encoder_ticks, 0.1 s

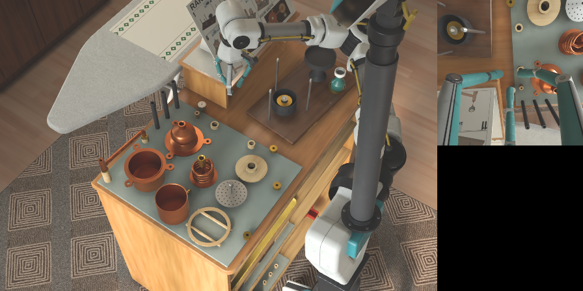R joints 108 57 -86 106 100 -102 -6, 581 -311 212, 2 0 -100, 56 83 1, 30, tips 0 -21 199, 19 11 199, -19 11 199. Torso joints 281. Base. Camera -146 678 1615, 37 -45 -81, -81 -58 -4
3282,2701,1068,3258,3186,892,1982,30,0,-21,199,19,11,199,-19,11,199,281,0,0,2048

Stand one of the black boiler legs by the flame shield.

3268,2587,1065,3156,3162,911,2055,30,0,-21,199,19,11,199,-19,11,199,281,0,0,2048
